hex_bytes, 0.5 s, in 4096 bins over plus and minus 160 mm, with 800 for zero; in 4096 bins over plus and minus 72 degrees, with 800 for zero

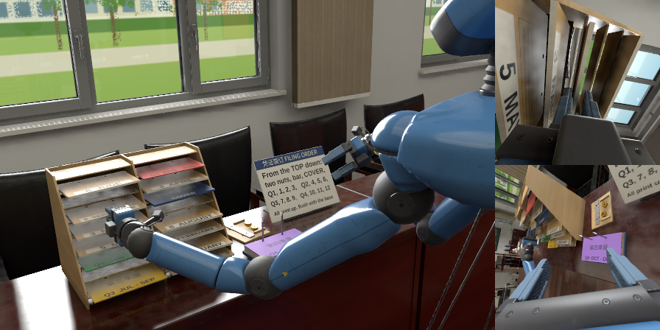R 250 478 1472, -86 51 0, 42 69 59, 94. L -401 530 1273, -56 0 83, 0 -100 0, 20. Base. Camera 1509, -1 30 95, 100 3 0

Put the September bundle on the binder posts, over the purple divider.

8008008008008008000007FF8018547FA80080DFFE800800800
